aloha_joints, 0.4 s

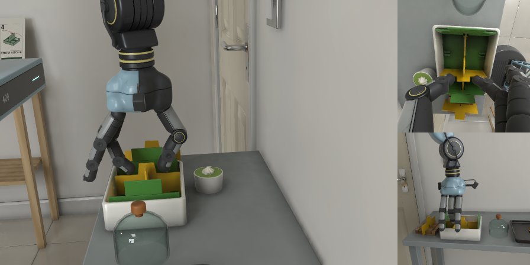R joints 2 27 -31 131 30 28 121, 476 -225 76, 0 1 -100, -100 -2 0, 39, tips 0 -33 175, 30 98 176, 0 30 178, -30 100 174. Torso joints 475. Camera 555 -986 384, 2 95 -32, 100 -4 -4
[0.032, 0.474, -0.538, 2.294, 0.531, 0.495, 2.119, 0.26, 0.000, -0.033, 0.175, 0.030, 0.098, 0.176, 0.000, 0.030, 0.178, -0.030, 0.100, 0.174, 0.475]

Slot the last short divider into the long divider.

[-0.099, 0.380, -0.634, 2.306, 0.437, 0.569, 2.251, 0.26, 0.000, -0.033, 0.175, 0.030, 0.098, 0.176, 0.000, 0.030, 0.178, -0.030, 0.100, 0.174, 0.475]
